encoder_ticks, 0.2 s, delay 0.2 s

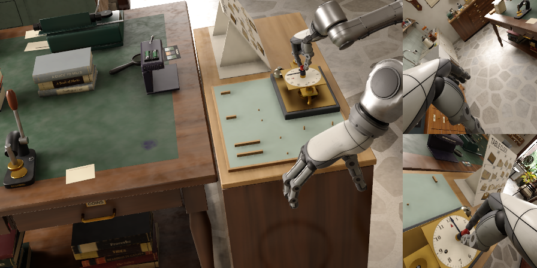R joints -8 73 -3 111 34 -80 83, 479 -669 130, 0 0 -100, 50 -87 0, 4, tips 16 36 135, 17 64 136, 7 48 71, -11 45 64. L joints 73 66 -42 121 70 -96 65, 633 236 435, 0 0 -100, -100 0 0, 104, tips 9 10 133, 25 -112 135, 6 -113 135, -11 -113 131. Torso joints 736. Base. Camera 830 1005 1172, 1 -80 -60, -99 9 -13
1955,2882,2017,3306,2433,1141,2989,4,16,36,135,17,64,136,7,48,71,-11,45,64,2882,2798,1570,3421,2841,959,2787,104,9,10,133,25,-112,135,6,-113,135,-11,-113,131,736,0,0,2048

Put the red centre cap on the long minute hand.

1956,2880,2014,3306,2430,1142,2990,0,17,42,133,18,58,134,7,48,71,-11,45,64,2881,2798,1570,3421,2841,959,2787,104,9,10,133,25,-112,135,6,-113,135,-11,-113,131,736,0,0,2048
